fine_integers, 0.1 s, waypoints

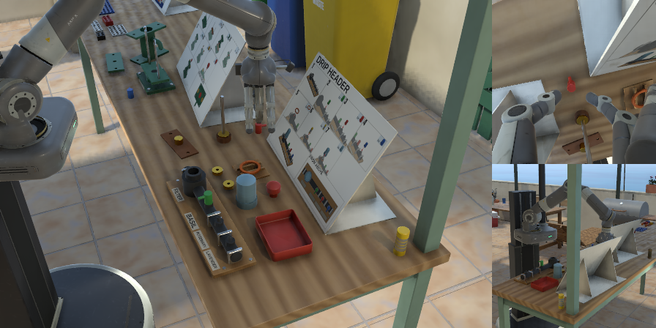R 678 189 77, 0 -5 -100, -2 -100 5, 44, tips 0 -35 176, 30 125 157, 0 32 178, -30 122 160. Base. Camera 584 -1206 942, 3 80 -60, 100 -5 -1
67804,18852,7692,30922,-313,-56,4369,0,-3487,17621,3034,12496,15671,0,3212,17778,-3034,12172,15966,0,0,0

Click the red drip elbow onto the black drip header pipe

67818,18993,5363,30925,-310,-53,4426,0,-3483,17629,3034,12566,15659,0,3219,17773,-3034,12562,15579,11,0,9
